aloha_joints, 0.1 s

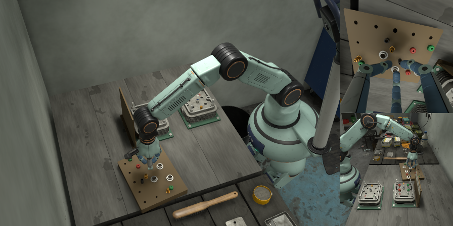R joints -5 36 77 -1 58 108, 568 51 90, -1 0 -100, -22 -98 0, 22, tips 0 -19 146, 16 10 147, -16 9 146. Torso joints 238. Base. Camera 791 884 1287, -24 -64 -73, -94 34 1
[-0.088, 0.635, 1.337, -0.015, 1.018, 1.883, 0.15, 0.000, -0.019, 0.146, 0.016, 0.010, 0.147, -0.016, 0.009, 0.146, 0.238, 0.000, 0.000, 0.000]

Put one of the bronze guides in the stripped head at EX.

[-0.107, 0.705, 1.248, -0.010, 1.029, 1.742, 0.15, 0.000, -0.019, 0.146, 0.016, 0.010, 0.146, -0.016, 0.010, 0.146, 0.238, 0.000, 0.000, 0.000]
